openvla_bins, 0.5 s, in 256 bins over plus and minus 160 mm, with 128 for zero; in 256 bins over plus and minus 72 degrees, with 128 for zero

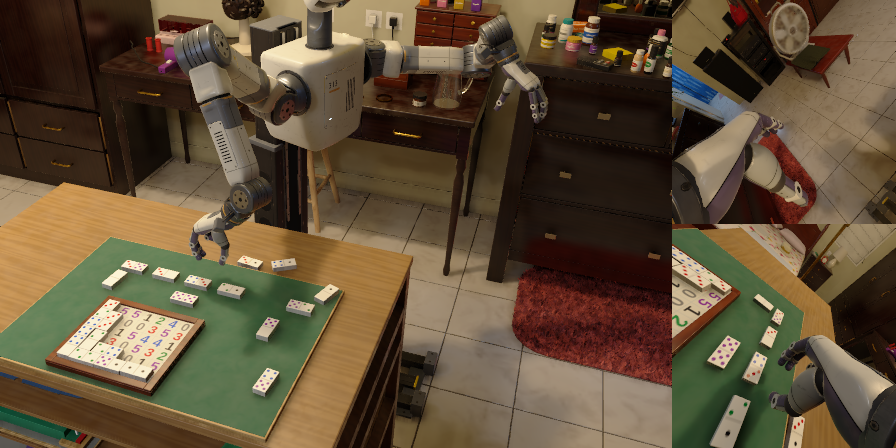R -297 78 1537, -5 83 56, -92 -26 31, 42, tips 15 18 124, 24 75 125, 6 75 125, -10 40 66, -21 39 60. L 495 -304 1761, -2 84 55, -80 -34 50, 96, tips 15 12 123, 21 -106 124, 4 -106 125, -13 -107 122, -28 -104 102. Base. Camera 1814, 2 -84 -55

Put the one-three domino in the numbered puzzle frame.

181 129 187 128 130 127 113 128 128 128 128 128 128 128 128 128 128 128 128 128 128 128 128 128 128 128 128 128 255 128 128 128 128 128 128 128 128 128 128 128 128 128 128 128 128 128 128
